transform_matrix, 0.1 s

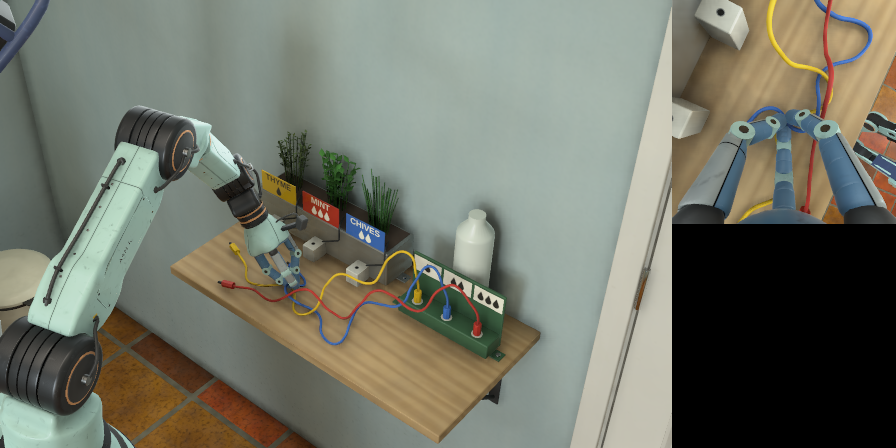R 503 269 28, 29 -40 -87, -93 -31 -17, 0, tips 0 -5 147, 10 4 149, -6 4 148. Base. Camera -115 -1028 1290, 38 69 -62, 87 -49 0
matrix: 0.203 -0.934 0.294 0.503 -0.863 -0.312 -0.397 0.269 0.463 -0.173 -0.869 0.028; gripper: 0.000; thumb: 0.000 -0.005 0.147; index: 0.010 0.004 0.149; middle: -0.006 0.004 0.148
base: 0.000 0.000 0.000

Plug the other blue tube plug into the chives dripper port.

matrix: 0.203 -0.934 0.293 0.503 -0.863 -0.312 -0.398 0.269 0.463 -0.173 -0.869 0.028; thumb: 0.000 -0.009 0.145; index: 0.006 0.003 0.144; middle: -0.005 0.004 0.144
base: 0.000 0.000 -0.001
